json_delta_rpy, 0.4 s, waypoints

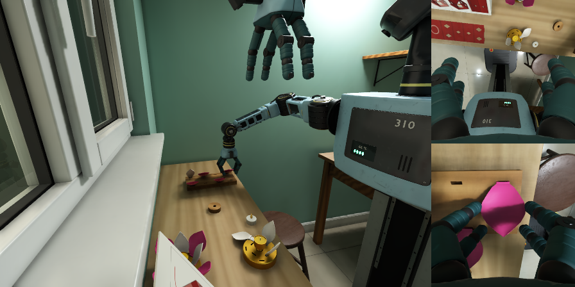R 300 -568 55, 0 0 -100, -100 8 0, 54, tips 19 -35 131, 19 35 131, -19 31 131, -19 -32 131. L 411 -28 512, 0 0 -100, 0 -100 0, 112, tips 19 66 131, 19 -66 131, -19 -66 131, -19 66 131. Base. Camera 631 314 498, -27 -92 -30, -96 29 -3

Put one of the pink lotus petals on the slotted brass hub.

{"right": {"position": {"x": -0.2, "y": 0.9, "z": 22.9}, "grip": 0.34, "thumb": {"thumb_x": 0.0, "thumb_y": 3.5, "thumb_z": -0.7}, "index": {"index_x": 0.0, "index_y": -5.2, "index_z": -0.8}, "middle": {"middle_x": 0.0, "middle_y": -1.8, "middle_z": -0.6}, "ring": {"ring_x": 0.0, "ring_y": 1.8, "ring_z": -0.6}}, "left": {"position": {"x": 0.1, "y": 0.1, "z": 0.0}}}
